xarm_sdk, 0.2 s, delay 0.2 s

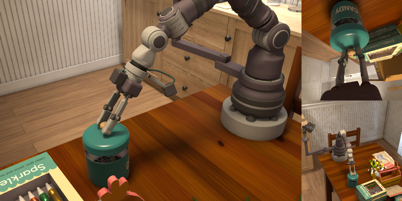R 421 -56 136, 56 -7 -82, 13 99 0, 19. Camera 642 393 481, -51 -69 -51, -81 59 1
arm.set_servo_cartesian([420.7, -55.9, 136.4, -179.9, 34.6, 172.6])
arm.set_gripper_position(175)

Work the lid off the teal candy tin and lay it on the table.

arm.set_servo_cartesian([344.9, -47.5, 137.2, -179.9, 34.8, 172.0])
arm.set_gripper_position(0)
